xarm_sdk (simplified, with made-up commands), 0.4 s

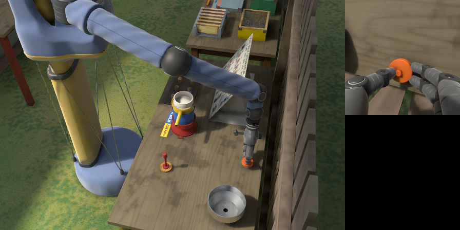R 908 -509 47, -2 -26 -97, 10 96 -26, 29, tips 0 -25 176, 15 27 178, -15 26 178. Base. Camera 698 -1681 1507, -9 70 -71, 100 9 -4
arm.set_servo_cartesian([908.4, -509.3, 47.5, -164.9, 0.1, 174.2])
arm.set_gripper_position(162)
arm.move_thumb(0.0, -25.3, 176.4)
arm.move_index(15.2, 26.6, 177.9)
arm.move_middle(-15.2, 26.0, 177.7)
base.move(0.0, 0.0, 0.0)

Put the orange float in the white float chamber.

arm.set_servo_cartesian([882.7, -491.9, 134.6, -168.4, 0.1, 174.1])
arm.set_gripper_position(79)
arm.move_thumb(0.0, -17.0, 174.0)
arm.move_index(15.2, 19.2, 176.1)
arm.move_middle(-15.2, 19.5, 175.9)
